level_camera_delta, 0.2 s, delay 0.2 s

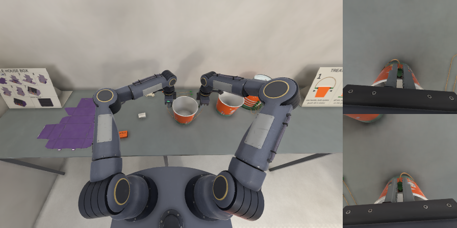R 198 636 516, 0 100 0, -2 0 -100, 10. L -15 635 523, 0 100 0, 1 0 100, 10. Base. Head 0 54. Camera 776, 0 81 58, 100 0 0

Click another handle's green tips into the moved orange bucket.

R498501500500500500490 L503502500500500500490 B500500500 E500500
